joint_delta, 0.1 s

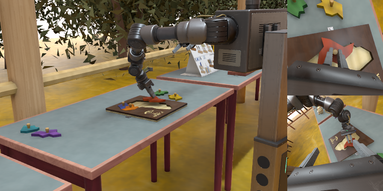R joints 70 34 -55 101 -61 18 -100, 530 -39 326, -5 88 -47, 97 -6 -22, 110. L joints 89 22 -127 70 -30 34 -131, 595 140 66, -11 -52 -85, -98 21 1, 16. Torso joints 914. Base. Camera -754 1388 558, 73 -63 -26, -66 -75 -2

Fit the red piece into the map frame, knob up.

R499501500499500502499500 L494497500495504497499485 B500500500
